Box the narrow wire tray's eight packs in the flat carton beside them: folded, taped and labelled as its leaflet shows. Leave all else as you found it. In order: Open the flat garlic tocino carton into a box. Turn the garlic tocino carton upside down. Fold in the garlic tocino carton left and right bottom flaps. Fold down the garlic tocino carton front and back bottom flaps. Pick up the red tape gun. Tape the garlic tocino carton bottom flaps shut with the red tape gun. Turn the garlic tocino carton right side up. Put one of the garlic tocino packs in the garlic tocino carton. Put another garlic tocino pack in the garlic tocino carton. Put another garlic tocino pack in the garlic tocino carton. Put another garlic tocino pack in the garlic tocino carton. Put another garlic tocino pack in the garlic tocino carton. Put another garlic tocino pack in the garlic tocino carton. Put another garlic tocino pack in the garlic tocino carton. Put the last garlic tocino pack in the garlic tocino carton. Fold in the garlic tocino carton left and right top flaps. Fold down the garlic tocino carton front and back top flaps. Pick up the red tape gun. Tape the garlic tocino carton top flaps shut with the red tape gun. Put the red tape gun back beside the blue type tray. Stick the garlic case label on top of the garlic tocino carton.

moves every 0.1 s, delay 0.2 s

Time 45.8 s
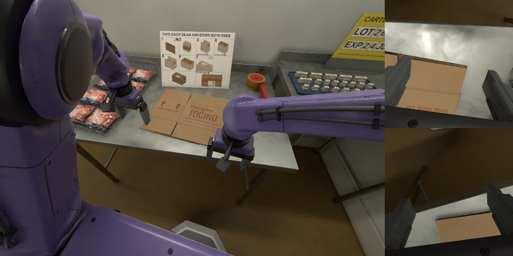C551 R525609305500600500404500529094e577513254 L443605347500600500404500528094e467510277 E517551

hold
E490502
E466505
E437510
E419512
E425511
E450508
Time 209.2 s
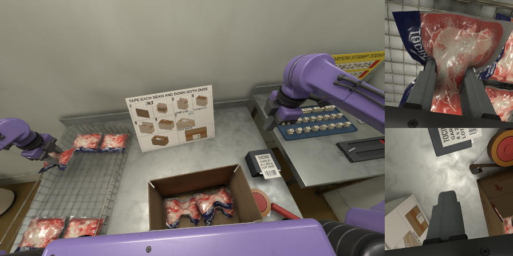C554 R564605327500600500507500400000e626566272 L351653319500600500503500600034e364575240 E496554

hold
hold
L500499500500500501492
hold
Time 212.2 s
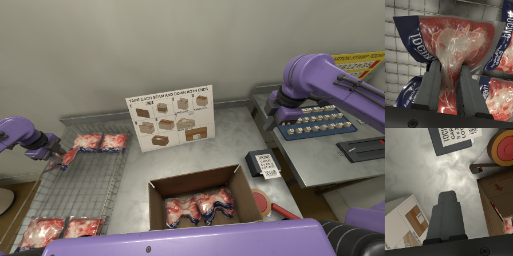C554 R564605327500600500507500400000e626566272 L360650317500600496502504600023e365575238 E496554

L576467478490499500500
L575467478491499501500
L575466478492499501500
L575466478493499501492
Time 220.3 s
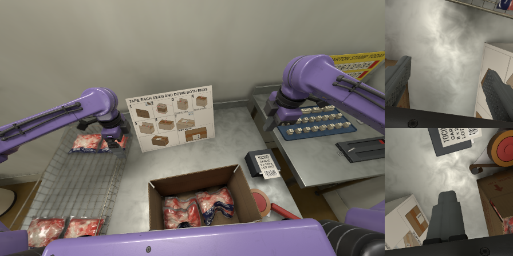C554 R564605327500600500507500400000e626567272 L428631325500599488493512599094e373570269 E496554

L438537546506503500500e501518501
L439537546506503500500e504518506
L439537546506502500500e507516510
L439537546507502501500e510517514
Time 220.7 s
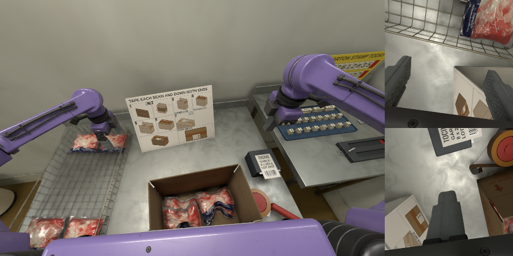C554 R564605327500600500507500400000e626566272 L408642340501600493496508600094e373574269 E496554

L452529536
L470518521504501501500
hold
hold
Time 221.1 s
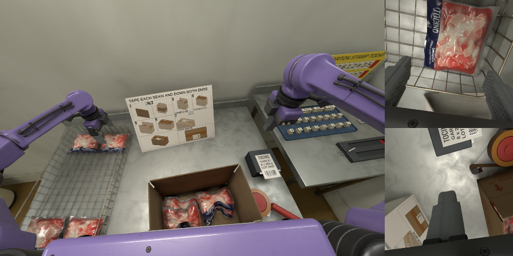C554 R564605327500600500507500400000e626566272 L391653353500600498498502600094e376580273 E496554

hold
L500500500
L500506500
L501521500
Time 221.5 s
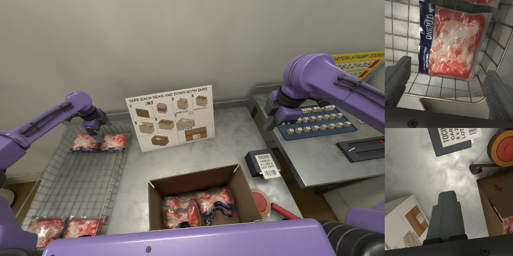C554 R564605327500600500507500400000e626566273 L389654354500600500499500600094e376581274 E496554

L501538500
L502550499
L501553499
L501548499
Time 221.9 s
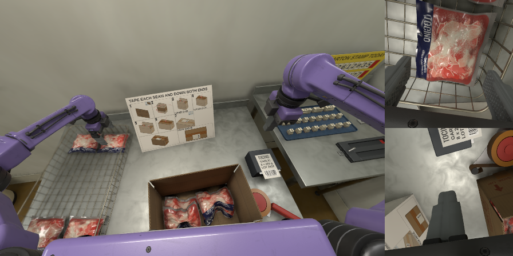C554 R564605327500600500507500400000e626566273 L389661355500600499499501600094e377582275 E496554

L500541500e510519506
L500537500e510519505
L500532500
L500524499
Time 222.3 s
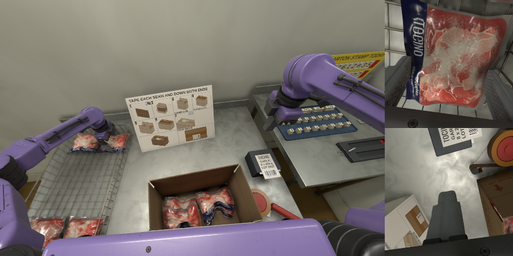C554 R564605327500600500507500400000e626566272 L389677354500600499499501600094e380588278 E496554

L500517499500500500492
hold
L499513499499500500492
hold
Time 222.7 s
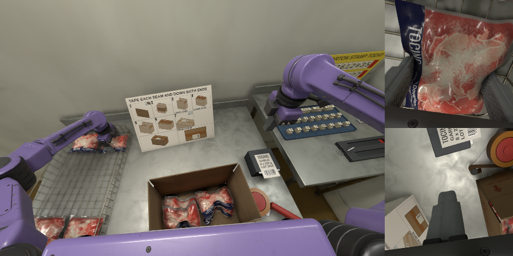C554 R564605327500600500507500400000e625566274 L388681356500600501499499600087e381592280 E496554

L499511498499500500492
hold
L499511499499501500492
hold
